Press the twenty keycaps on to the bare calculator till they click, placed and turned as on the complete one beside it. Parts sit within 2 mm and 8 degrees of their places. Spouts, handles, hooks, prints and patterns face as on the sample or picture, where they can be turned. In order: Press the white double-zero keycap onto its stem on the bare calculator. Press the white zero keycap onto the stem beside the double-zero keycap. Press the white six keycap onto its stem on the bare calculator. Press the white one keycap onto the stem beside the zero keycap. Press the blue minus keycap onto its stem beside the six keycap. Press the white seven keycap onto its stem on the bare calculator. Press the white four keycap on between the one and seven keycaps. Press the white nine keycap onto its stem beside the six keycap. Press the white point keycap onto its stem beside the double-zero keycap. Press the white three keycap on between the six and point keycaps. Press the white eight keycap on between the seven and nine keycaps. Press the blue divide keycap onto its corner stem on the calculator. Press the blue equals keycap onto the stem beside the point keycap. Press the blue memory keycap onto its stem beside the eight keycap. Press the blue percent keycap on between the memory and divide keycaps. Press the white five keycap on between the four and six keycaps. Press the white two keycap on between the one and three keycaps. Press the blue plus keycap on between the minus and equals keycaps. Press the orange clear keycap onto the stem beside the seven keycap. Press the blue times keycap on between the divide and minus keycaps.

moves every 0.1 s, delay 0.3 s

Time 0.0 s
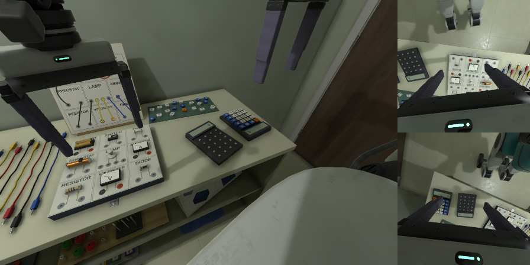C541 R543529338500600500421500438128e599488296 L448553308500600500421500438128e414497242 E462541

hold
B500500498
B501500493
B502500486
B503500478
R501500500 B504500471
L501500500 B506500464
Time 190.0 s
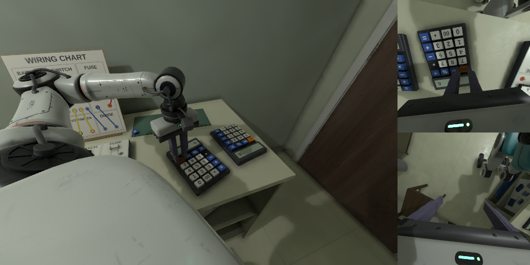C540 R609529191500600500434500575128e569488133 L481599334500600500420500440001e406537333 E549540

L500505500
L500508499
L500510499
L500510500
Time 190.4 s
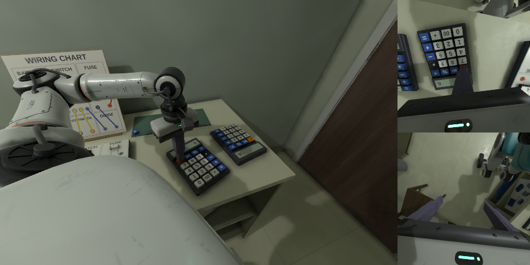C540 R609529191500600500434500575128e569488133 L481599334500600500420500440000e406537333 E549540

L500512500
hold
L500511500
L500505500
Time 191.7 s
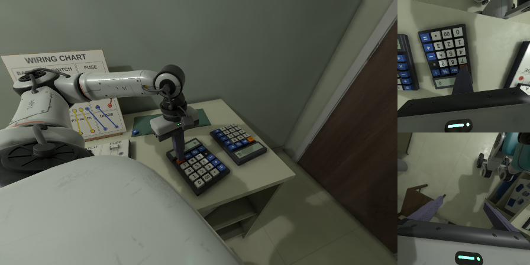C540 R609529191500600500434500575128e569488133 L481597334500600500420500440000e406537333 E549540

L482490524500497500500
L476492531500496500500
L471495535500495500500
L467497536500495500500
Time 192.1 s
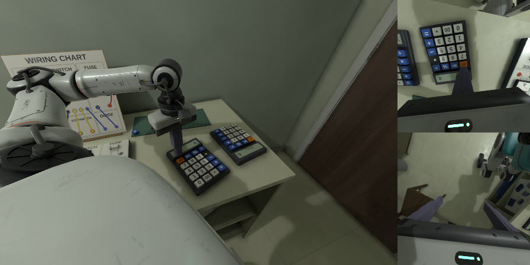C540 R609529191500600500434500575128e569488133 L478594337500600500421500438000e404535331 E549540

L465499535501495500500
L463501532501494500500e488492484
L462502531500494500500e489496486
L460504529500495501500
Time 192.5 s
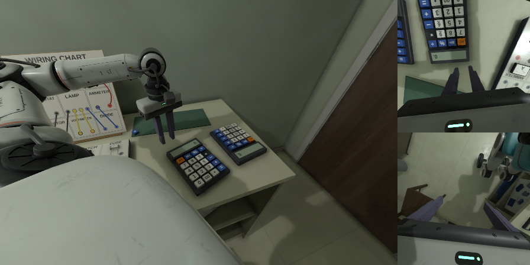C540 R609529191500600500434500575128e569488133 L466592352500600499426500433030e397529323 E549540

L459506526501495501500
L458507523501495501500
L458508521501495500500
L463511517501496500500
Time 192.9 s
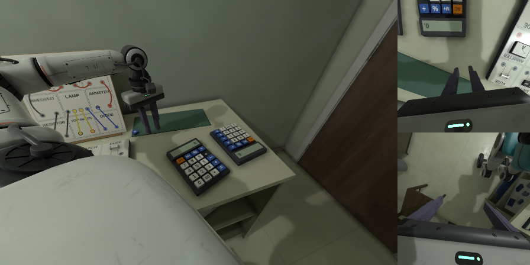C540 R609529191500600500434500575128e569488133 L449593366501600499432500427030e392527317 E549540

L469513513501496501500
L480513508
L489511505500499500500
L495506502
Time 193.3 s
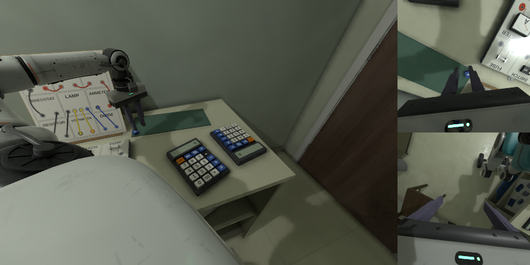C540 R609529191500600500434500575128e569488133 L431597375501600500437500422030e389524313 E549540

hold
hold
L501504500
L500507500
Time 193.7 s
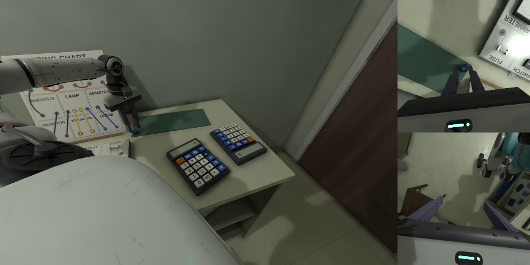C540 R609529191500600500434500575128e569488133 L424601378501600500439500421030e389524312 E549540

L500508500
L500506500
L500504500
hold
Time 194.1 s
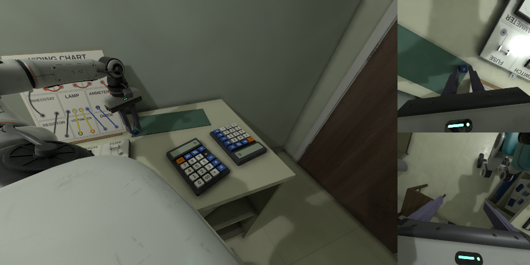C540 R609529191500600500434500575128e569488133 L424603378500600500439500421030e389524312 E549540

hold
hold
L500500500500500501470
hold
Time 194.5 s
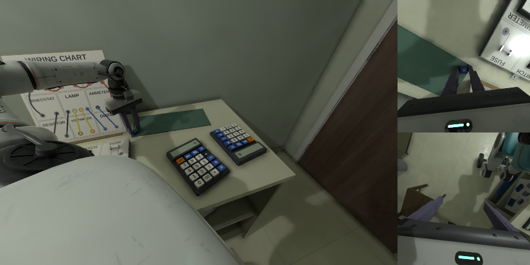C540 R609530191500600500434500575128e569488133 L424605378500600500439500421030e389524313 E549540

L500500500500500500500
hold
hold
hold
L500496500
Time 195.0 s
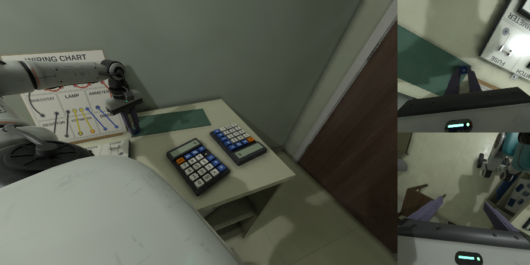C540 R609530191500600500434500575128e569488133 L424605378500600500439500421020e390524313 E549540

L500490500
L505485498500503500500
L514483494500509500500e499503499
L526484488500517500500
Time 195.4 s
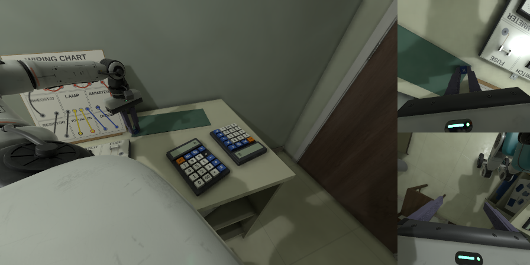C540 R609529191500600500434500575128e569488133 L424603378500600500439500421020e389524313 E549540

L537486484500524500500
L544489480500529500500
L548492478499531500500
L548494478499532500500
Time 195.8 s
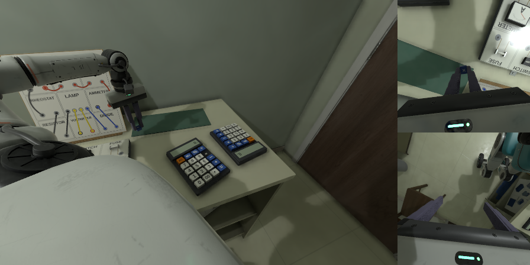C540 R609529191500600500434500575128e569488133 L435595373500600501422500438020e390524313 E549540

L548496479499532500500
L549497479499532499500
L549498478499532499500
L549500478500532500500
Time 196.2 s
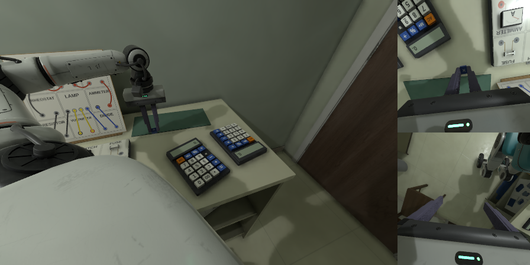C540 R609529191500600500434500575128e569488133 L454592365499600501403499476020e393527319 E549540

L549501478500532500500
L549502478499532500500
L548503479500532499500e542517525
L545506480500530499500e541514520
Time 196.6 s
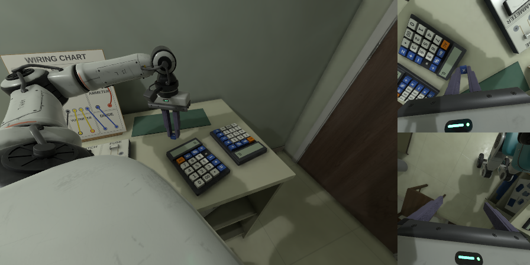C540 R609529191500600500434500575128e569488133 L476592355499600500403499526020e404535331 E549540

L540508482500527499500
L531510486500520500500
L519511492500512500500
L509509496500507499500
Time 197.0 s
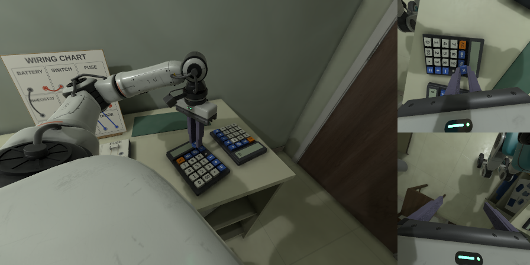C540 R609529191500600500434500575128e569488133 L497594346500600500427500568020e422544342 E549540

L503504498
hold
hold
L500504501
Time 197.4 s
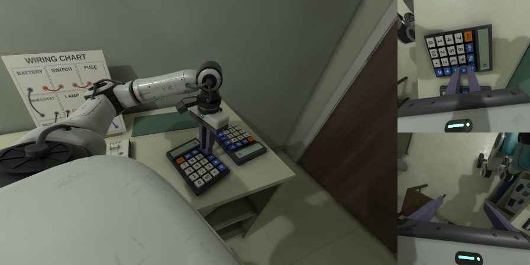C540 R609529191500600500434500575128e569488133 L504598342500600500440500580020e431548345 E549540

L500507501
L500506500
L500504500
L500503500
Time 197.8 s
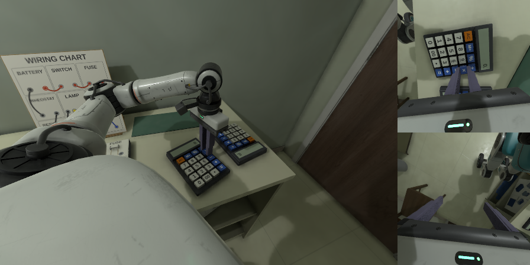C540 R609529191500600500434500575128e569488133 L504599343500600500440500580020e431549345 E549540

hold
hold
L500501500500500500510
L500501500500500500506
